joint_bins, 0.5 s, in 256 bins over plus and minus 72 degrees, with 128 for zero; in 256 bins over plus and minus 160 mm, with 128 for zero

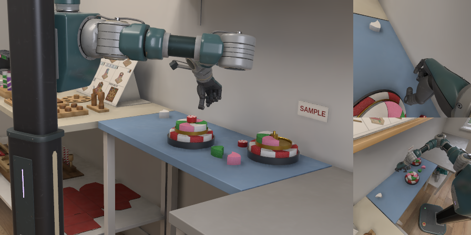R joints 82 72 -96 120 50 -57 53, 507 -247 897, -1 -5 -100, 99 11 -1, 28, tips 16 17 107, 16 76 108, 6 43 74, -10 40 66, -22 39 59. Torso joints 672. Base. Camera -1097 -1002 1307, 85 46 -24, 48 -87 3

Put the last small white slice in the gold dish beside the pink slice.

132 95 127 96 174 148 59 74 128 128 128 128 128 128 128 128 128 128 128 128 128 128 128 128 128 128 128
